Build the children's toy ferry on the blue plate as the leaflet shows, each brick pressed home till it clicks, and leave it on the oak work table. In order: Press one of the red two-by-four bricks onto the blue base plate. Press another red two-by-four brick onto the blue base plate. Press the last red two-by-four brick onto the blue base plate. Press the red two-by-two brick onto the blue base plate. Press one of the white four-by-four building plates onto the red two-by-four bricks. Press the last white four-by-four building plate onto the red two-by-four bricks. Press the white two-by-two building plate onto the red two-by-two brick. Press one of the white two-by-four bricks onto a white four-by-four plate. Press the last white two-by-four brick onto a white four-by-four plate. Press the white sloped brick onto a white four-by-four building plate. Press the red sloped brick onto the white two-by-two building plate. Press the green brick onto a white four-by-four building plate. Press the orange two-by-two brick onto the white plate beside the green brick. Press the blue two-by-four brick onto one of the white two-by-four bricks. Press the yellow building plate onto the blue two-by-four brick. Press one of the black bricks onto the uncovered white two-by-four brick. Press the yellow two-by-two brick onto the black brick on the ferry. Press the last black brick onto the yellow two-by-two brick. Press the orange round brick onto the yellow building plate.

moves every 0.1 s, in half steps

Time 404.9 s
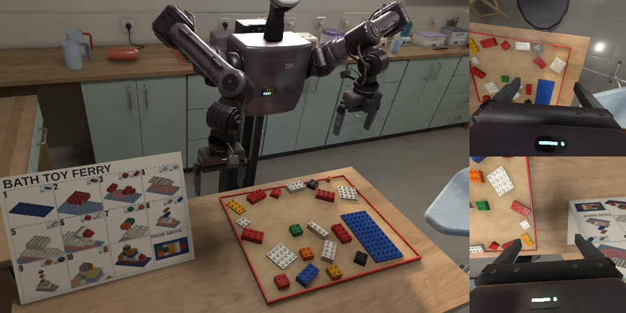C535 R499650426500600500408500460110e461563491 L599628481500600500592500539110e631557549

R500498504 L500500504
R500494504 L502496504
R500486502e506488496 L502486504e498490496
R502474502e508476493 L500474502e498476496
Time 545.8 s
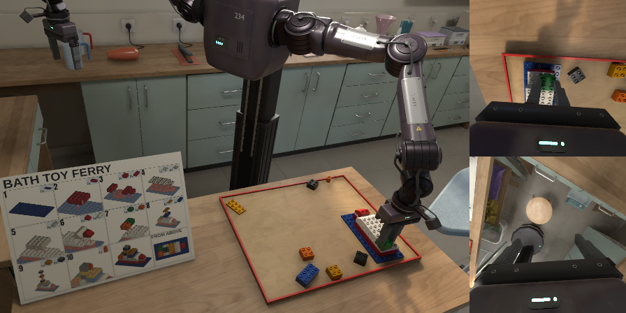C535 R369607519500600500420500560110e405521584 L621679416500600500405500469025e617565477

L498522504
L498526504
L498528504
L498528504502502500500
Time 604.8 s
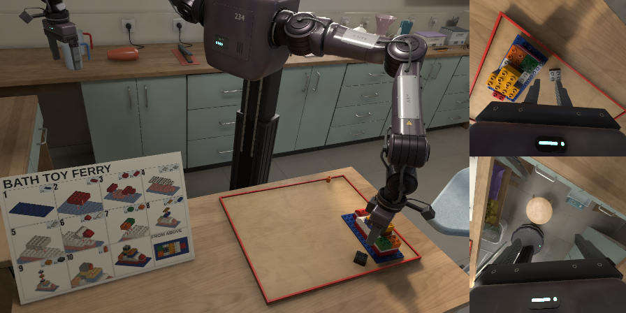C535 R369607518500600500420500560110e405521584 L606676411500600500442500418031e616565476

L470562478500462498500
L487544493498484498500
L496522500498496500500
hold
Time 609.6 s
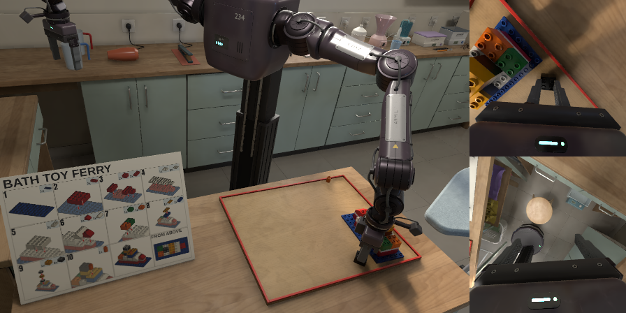C535 R369607519500600500420500560110e405521584 L604687408500600500453500412025e610573468

hold
L500498504500500500504
hold
hold
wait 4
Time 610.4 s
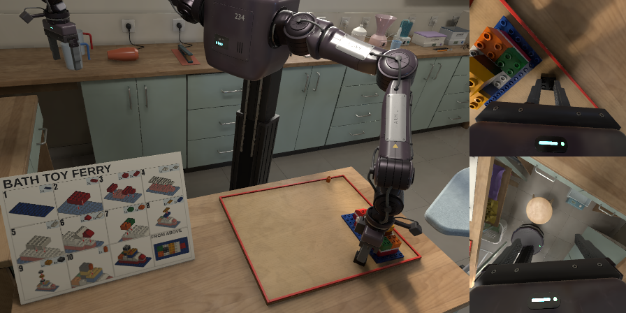C535 R369607519500600500420500560110e405521585 L604687408500600500453500412025e610573468

L500486502
L500470502
L500450504500502500500
L505432510500506500500
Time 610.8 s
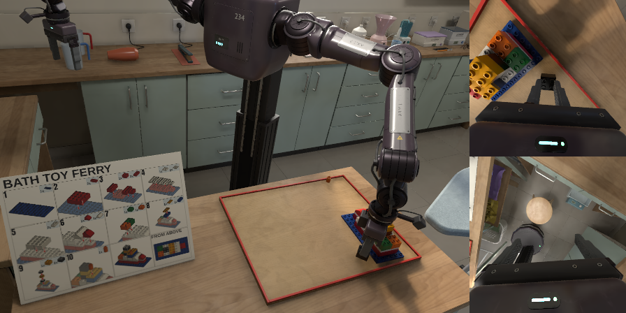C535 R369607519500600500420500560110e405521585 L604680409500600500452500412025e612570470

L515416517500518500500
L526410528500534500500
L539424541500550500500e531468550
L552448551500562500500
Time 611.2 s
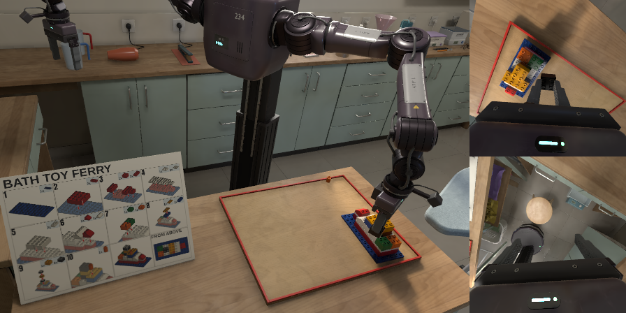C535 R369607519500600500420500560110e405521585 L611663415500600499428500430025e619562481

L554474551500566502500
L549492549502562500500
L537504538502550500500
L526508526500534500500
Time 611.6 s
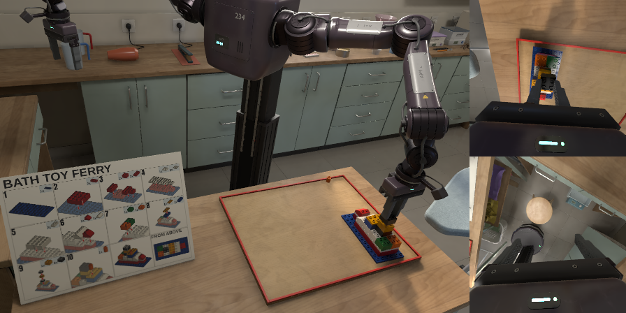C535 R369607519500600500420500560110e405521584 L621662424500600501406500466025e622555489

L513508515500516500500
L502504506
hold
hold
L500502504
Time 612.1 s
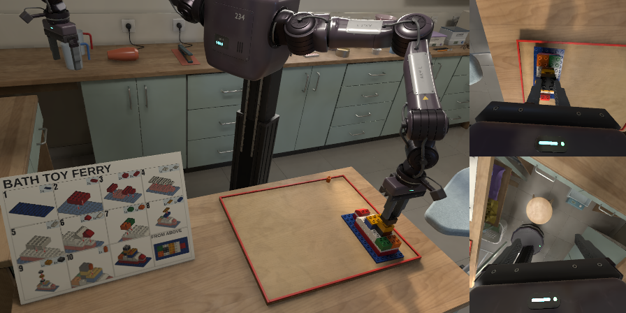C535 R369607519500600500420500560110e405521584 L622663425500600500405500470025e622555489

L500506504
L500508502
L500508502
L500510504
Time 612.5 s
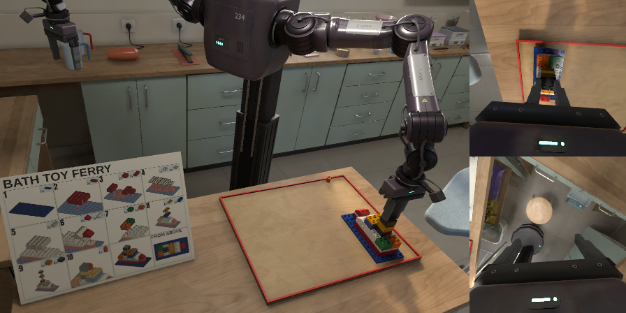C535 R369607519500600500420500560110e405521584 L622664425500600500405500470025e622555489

L500516504
L500520504
L500518504
hold
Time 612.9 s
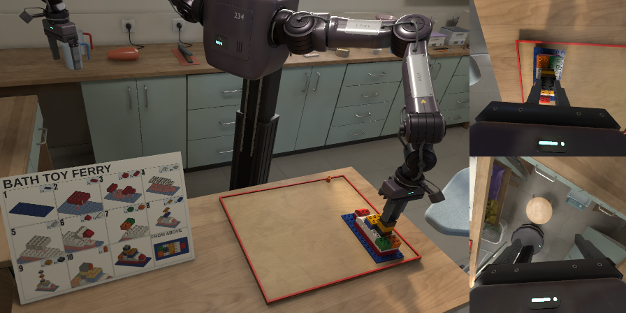C535 R369607519500600500420500560110e405521584 L622665425500600500405500470025e622555488

hold
hold
L500508504500502500515
L500500504500502500509
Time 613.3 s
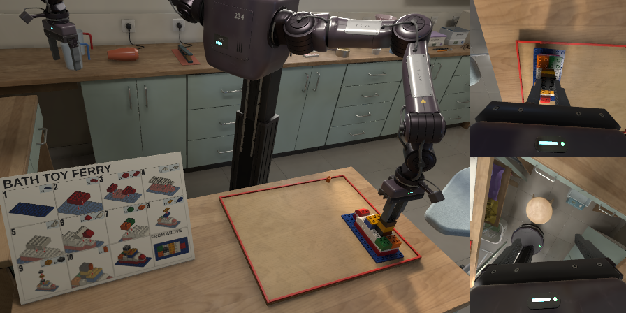C535 R369608519500600500420500560110e405521584 L622665425500600499405500470025e622555488

L500498504
hold
L500496504500500500500
hold
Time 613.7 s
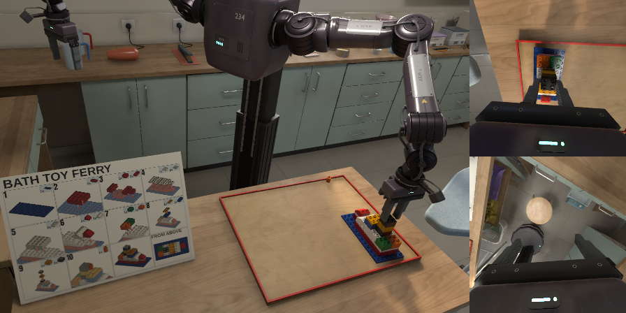C535 R369607519500600500420500560110e405521584 L622665425500600500405500470034e622555489

L498498502
hold
hold
hold
L500484504
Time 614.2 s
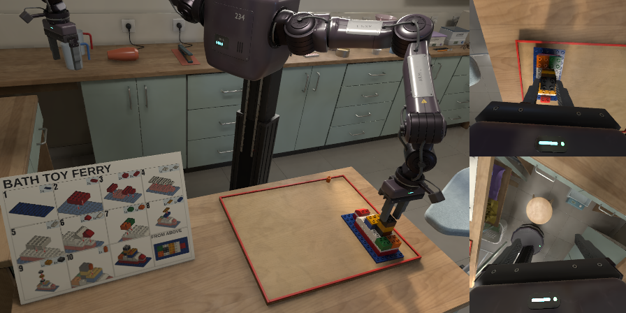C535 R369607519500600500420500560110e405521584 L622665425500600500404500470034e622555489

L499474508
L488484535500498500500e510492527
L478500568500496500491
L472516594500496500500
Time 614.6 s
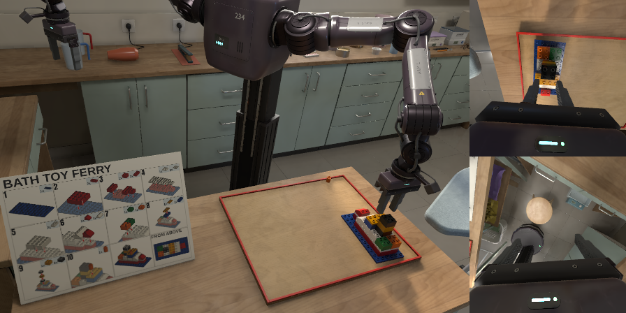C535 R369607519500600500420500560110e405521584 L619663432500600500405500469034e624552495

L469528608500496500500
L467534610500496502500
L467536610500496502500e505488548
L467538608500496500500e505492544
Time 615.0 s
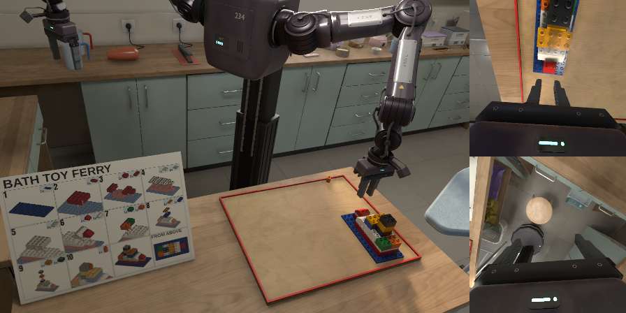C535 R369607519500600500420500560110e405521584 L613670456500600500406500466025e626547507

L465538609500494500500e502490536
L467538610e500490530
L467536610500496500500e500494526
L469532606500496500500e502496524
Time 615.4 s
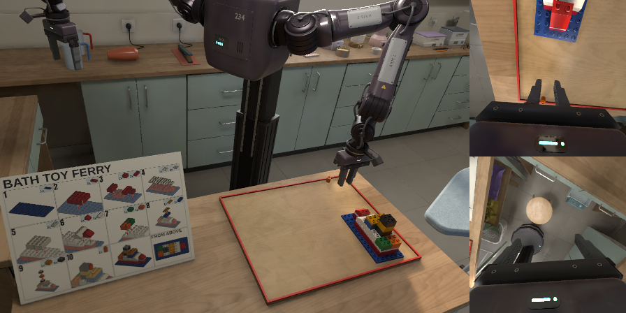C535 R369607519500600500420500560110e405521584 L605679480500600500407500463025e626546514

L470530596500496502500e501500512
L477522576500496502500e500496496
L485514551500498500500e499492478
L494506526e497498478
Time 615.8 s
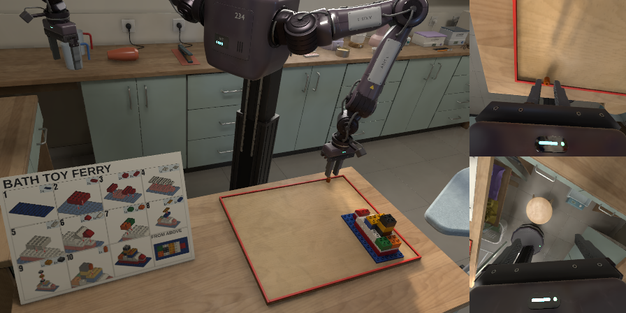C535 R369607519500600500420500560110e405521584 L600683495500600500408500460025e626545514

hold
hold
hold
hold
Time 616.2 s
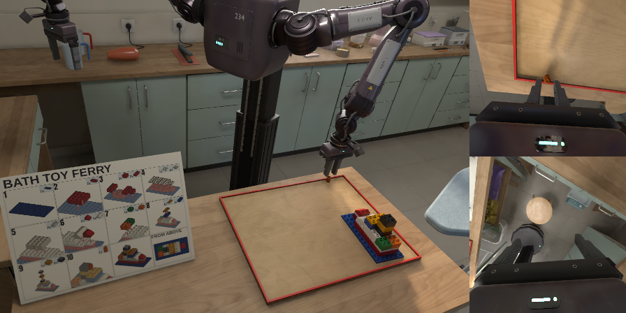C535 R369607519500600500420500560110e405521584 L600684497500600500408500460025e626545513

hold
L502500502
L502502500
hold
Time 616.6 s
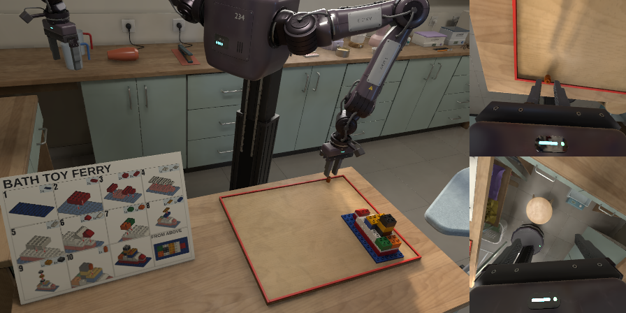C535 R369607519500600500420500560110e405521584 L600684497500600500408500460025e626545513

hold
hold
L502514502
L502528502
L502528500
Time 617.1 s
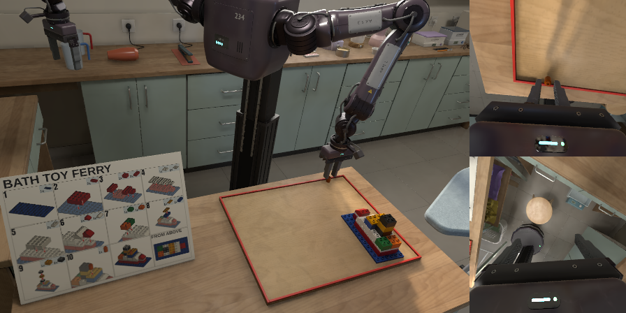C535 R369607519500600500420500560110e405521584 L600686497500600500408500460025e626548510

L502520502e500516472
L502512502
hold
hold
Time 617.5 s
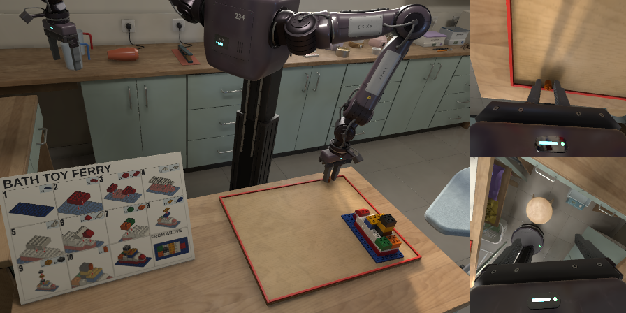C535 R369607519500600500420500560110e405521584 L600690497500600500408500460025e626550506

L500498504500500500483
hold
hold
hold
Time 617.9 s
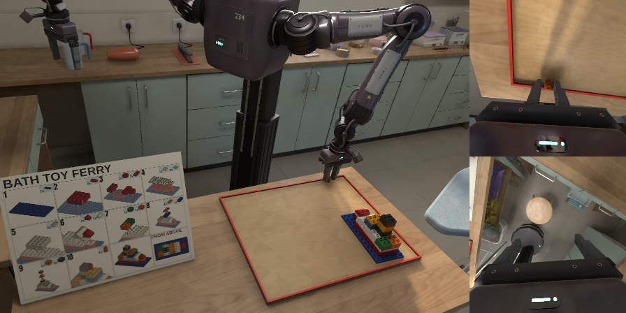C535 R369607519500600500420500560110e405521584 L600690497500600500408500460025e626550506

hold
hold
hold
hold
L500486502
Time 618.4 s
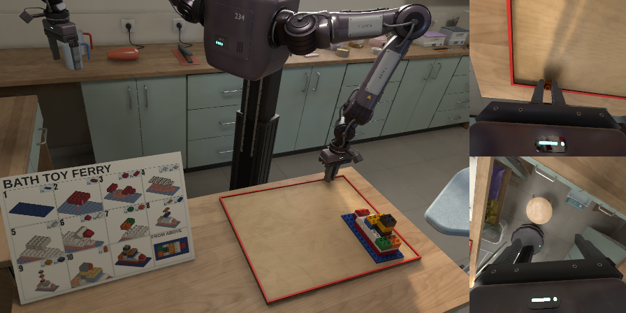C535 R369607519500600500420500560110e405521584 L600690497500600500408500460014e626550506

L500472500
L505452490
L512438471
L523434448500502500500e486454533
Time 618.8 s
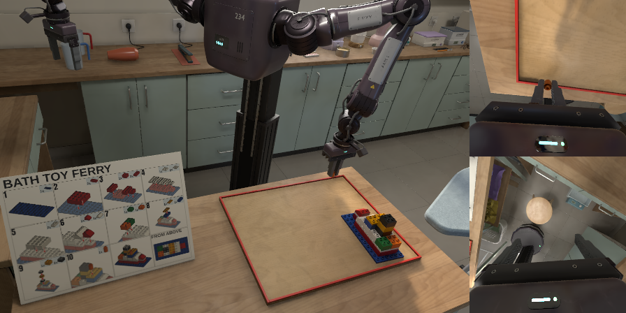C535 R369607519500600500420500560110e405521584 L602681494500600500408500460014e624541512

L531438426500504500500e490466525
L538444411500506500500
L540454405500506500500
L541460401500504500500
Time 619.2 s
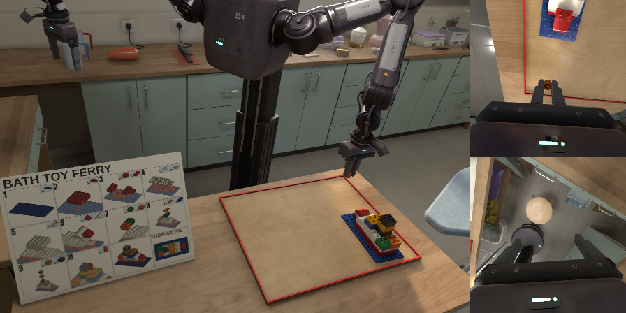C535 R369607519500600500420500560110e405521584 L609668475500600500407500464014e622536514

L541464401500504500500
L541470401500506500500e503518462
L541476401498506500500e503526456
L540482405498504500500e501526448
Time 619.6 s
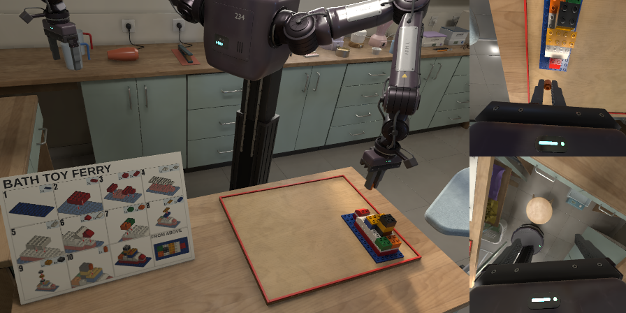C535 R369607519500600500420500560110e405521584 L617662455500600500405500467014e623539506

L536488413500504500500e498526446
L528494432500504500500
L519500455
L511502479498502498500
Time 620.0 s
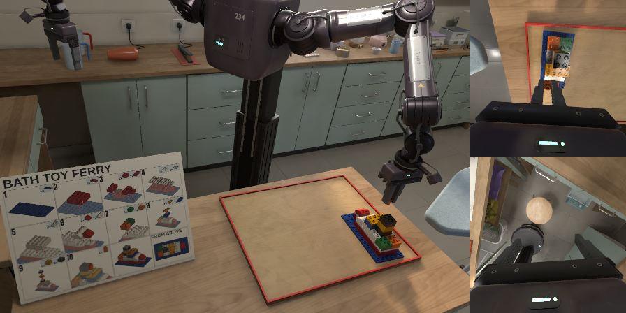C535 R369607518500600500420500560110e405521584 L625661437499600501405500470014e622544496

L504502498
L500502504
hold
hold
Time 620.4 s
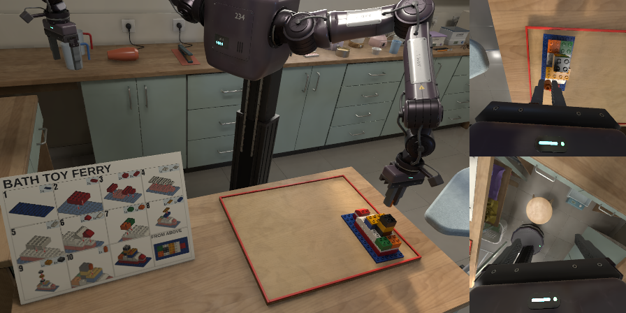C535 R369607519500600500420500560110e405521584 L625661436500600500404500471014e622544495

hold
L498498502
hold
L498496504
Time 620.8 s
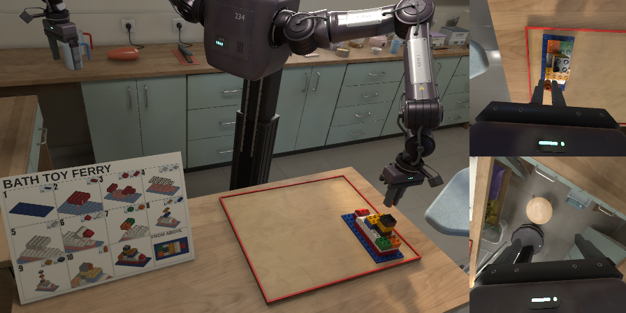C535 R369607519500600500420500560110e405521584 L625661436500600500404500471014e622544495

L498496504
hold
L498498502
hold
L498500502
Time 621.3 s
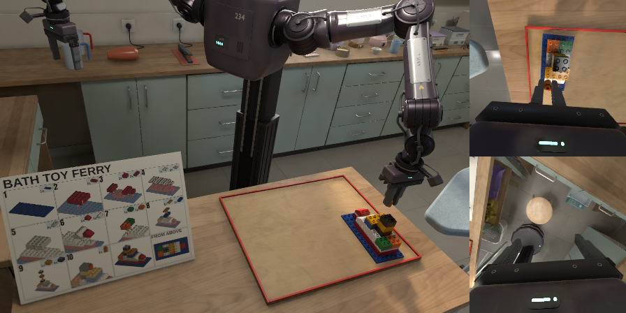C535 R369607519500600500420500560110e405521584 L625661436500600500404500471014e622544495

L500518504
L500536504
L500538502
L500530502
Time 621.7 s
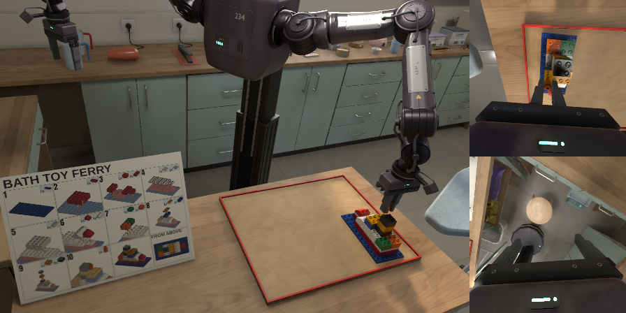C535 R369607519500600500420500560110e405521584 L625668436500600500404500471014e622547492

L500520504
L500512504
L500508504
L500510504
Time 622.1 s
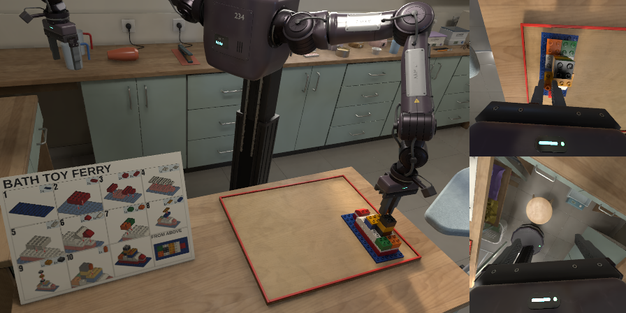C535 R369607519500600500420500560110e405521584 L624670436500600499404500471014e622548491

L500512504
L500514504
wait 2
L500506504
L500496504
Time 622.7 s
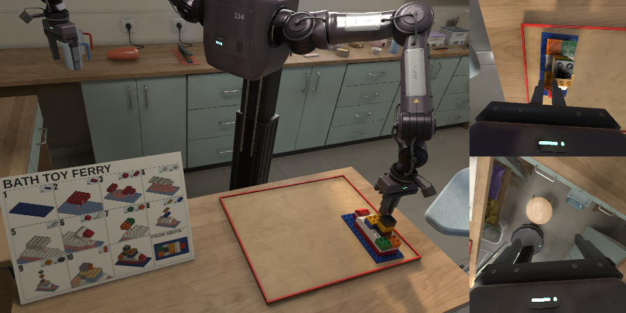C535 R369608519500600500420500560110e405521584 L624670436500600499404500471014e622548491

L500492504
L500490502
L500492504
hold
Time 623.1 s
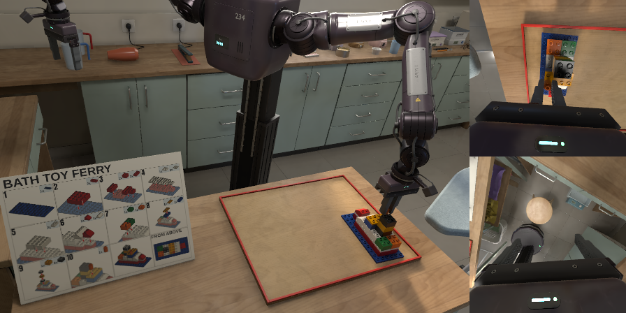C535 R369607519500600500420500560110e405521584 L625669436500600500404500471014e622548492

hold
hold
hold
hold
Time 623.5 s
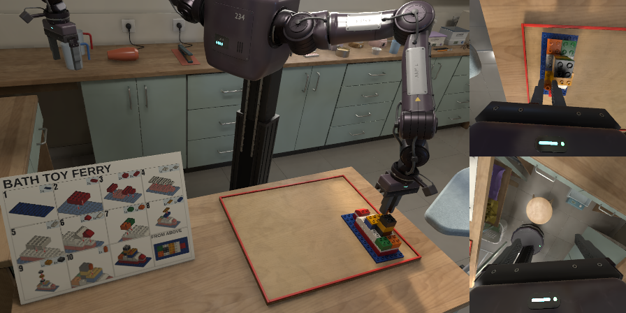C535 R369607519500600500420500560110e405521584 L625669436500600500404500471014e622548492

L498500504
L498504504
L498506502
L500508502
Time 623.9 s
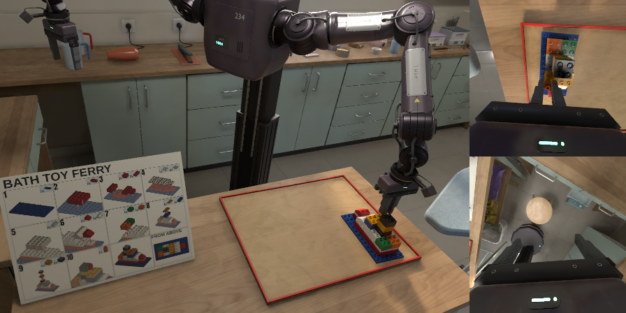C535 R369607519500600500420500560110e405521584 L624670436500600500404500471014e622548491

L500508502
L500510502
L500512502
L500514502
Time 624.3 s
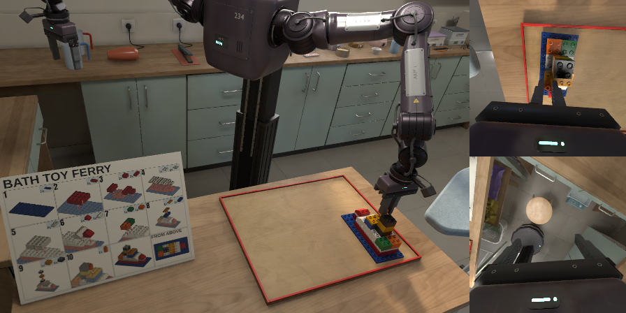C535 R369607519500600500420500560110e405521584 L624670436501600500404500471014e622548491

hold
hold
L500506502
L500498502
L502492502
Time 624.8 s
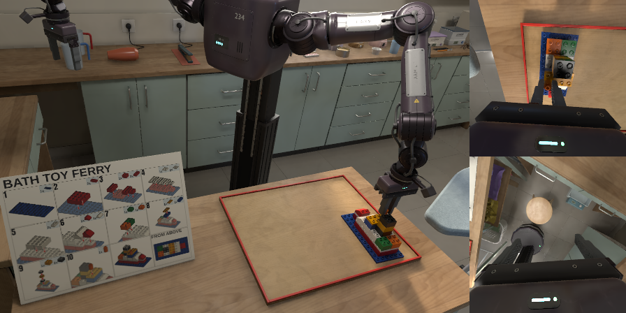C535 R369607519500600500420500560110e405521584 L624670436500600500404500471014e622548491

L502490502
L498492504
hold
hold
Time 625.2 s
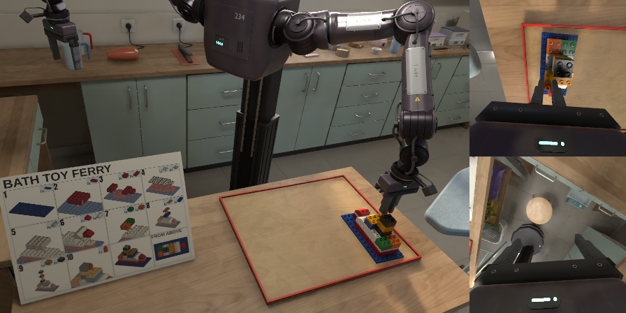C535 R369607519500600500420500560110e405521584 L625669436500600500404500471014e622547491

hold
L500500502
hold
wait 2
L500500504
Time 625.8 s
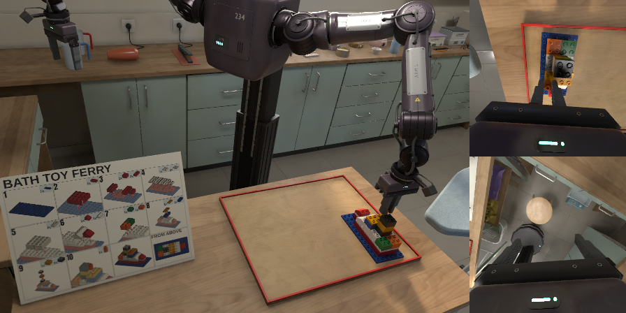C535 R369607519500600500420500560110e405521584 L625669436500600500404500471014e622548491

L500502502
L500506502
L500508502
L500508504
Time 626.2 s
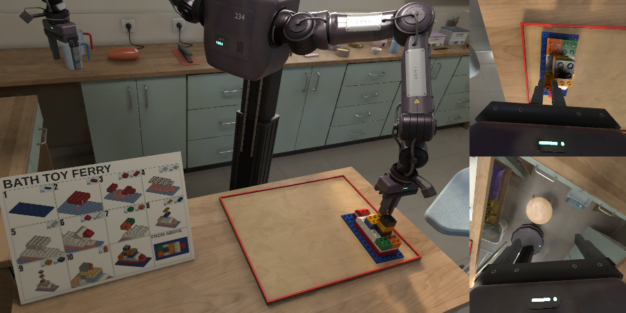C535 R369607519500600500420500560110e405521584 L625671436500600500404500471014e622548491

L500508502
L500508502
L500506502
hold
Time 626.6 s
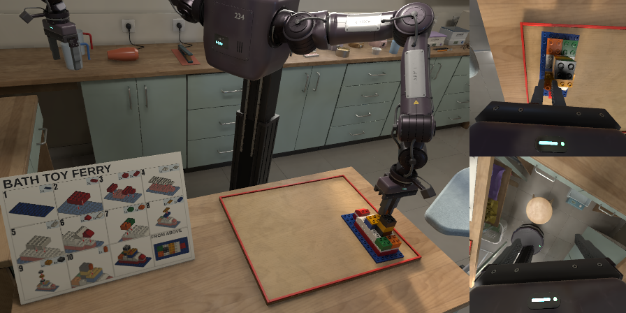C535 R369607519500600500420500560110e405521584 L625671436500600500404500471014e621549490

hold
L500502502500500500514
L500498502500500500510e502506502
L500496502e502506502
Le502504502
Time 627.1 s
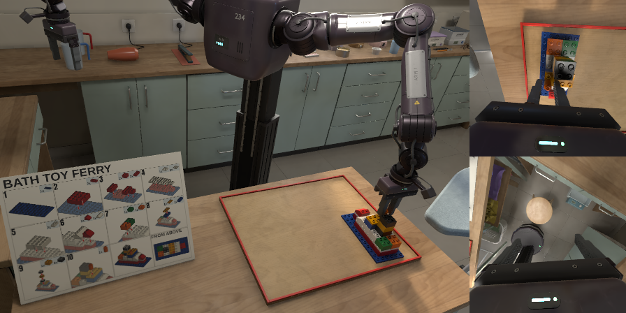C535 R369607519500600500420500560110e405521584 L625671436500600500404500471028e622549491

hold
hold
hold
hold
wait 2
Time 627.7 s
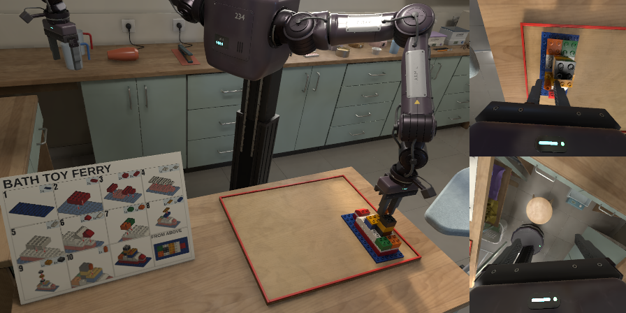C535 R369607519500600500420500560110e405521584 L625671436500600500404500471024e622549491

hold
L500500504
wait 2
L500498502
hold
L500490502
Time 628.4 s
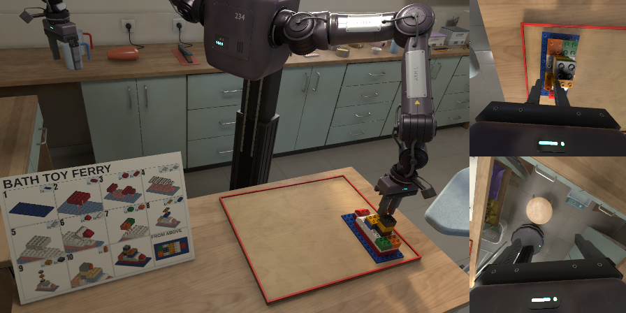C535 R369607519500600500420500560110e405521584 L625671436500600500404500471024e622549491

L500478504
L497458508500500500540
L489432513500500500540
L476416532500500500540
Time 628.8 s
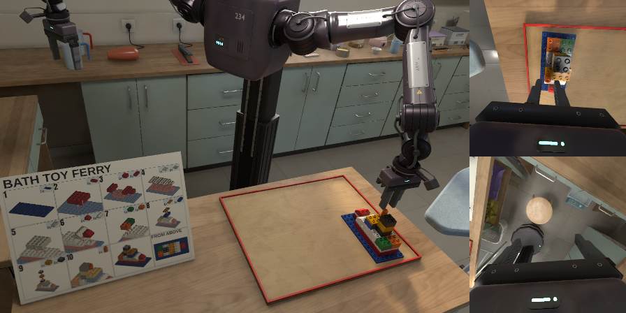C535 R369607519500600500420500560110e405521584 L624662437500600500404500471024e622544496

L460410555500500500540
L454424559500500500531
L459454551
L474480534
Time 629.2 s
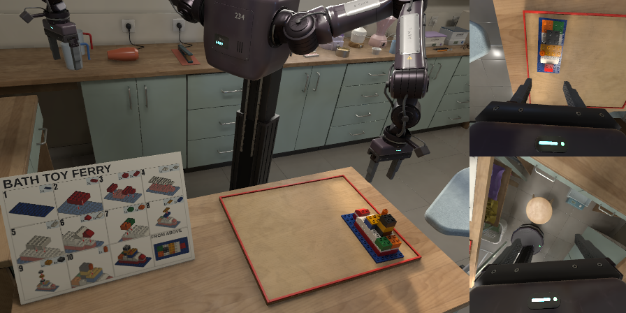C535 R369607519500600500420500560110e405521584 L615647448501600499404501471064e621534510

L489494513
hold
hold
hold
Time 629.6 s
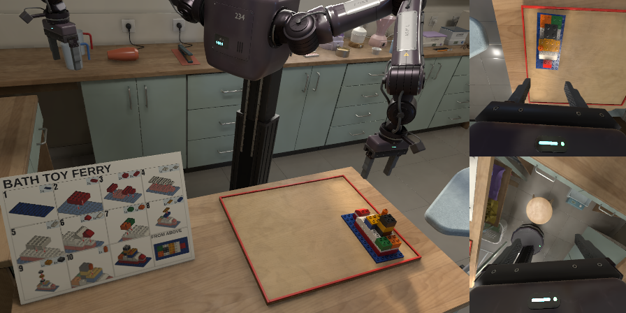C535 R369607519500600500420500560110e405521584 L614646449500600500404500471070e621533511

hold
hold
L500498504
hold
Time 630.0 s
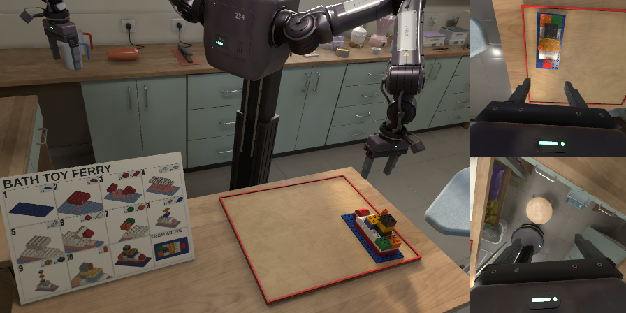C535 R369607519500600500420500560110e405521584 L614646450500600500404500471070e621533511

hold
hold
hold
hold
